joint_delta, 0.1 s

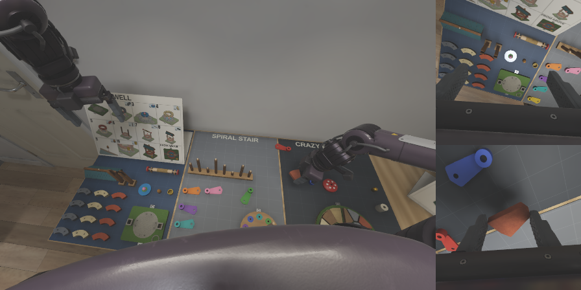R joints 79 87 -112 111 -50 -6 56, 359 -379 63, 11 14 -98, -81 59 0, 58. L joints 136 43 -133 98 -78 30 136, 497 278 346, 0 0 -100, 0 -100 0, 110. Torso joints 806. Base. Head -8 56. Camera 126 -11 703, 55 -8 -83, -14 -99 0

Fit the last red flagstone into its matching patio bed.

R480593498522517509448490 L500499500499500500500500 B500500500 E500500
